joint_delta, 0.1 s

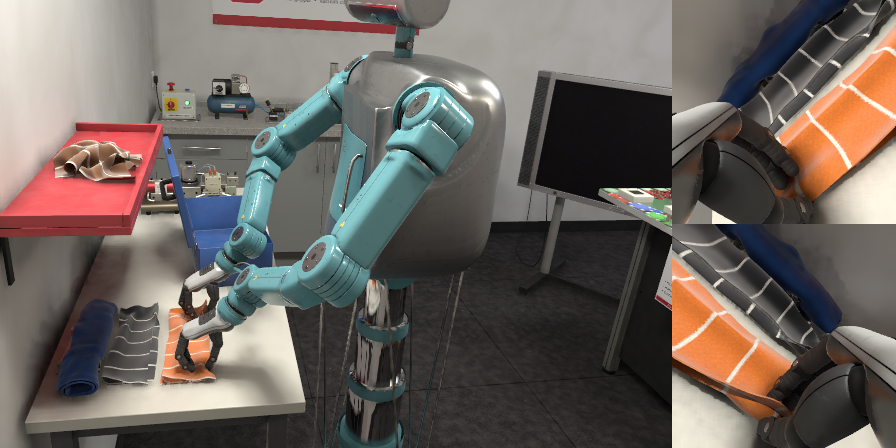R joints 48 23 -104 80 2 -57 104, 431 -108 16, 6 0 -100, 100 -2 6, 13, tips 15 30 125, 21 56 126, 4 61 125. L joints 40 22 -91 79 -3 -56 91, 430 91 16, 6 0 -100, -100 2 -6, 20, tips 15 -27 124, 21 -63 125, 4 -60 125. Torso joints 530. Base. Camera 405 1156 768, -21 -90 -37, -98 20 6

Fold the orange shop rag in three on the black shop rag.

R498497500493500503500491t500505500i500494500m500495500 L499498500496495502502492t500495500i500504500m500505500
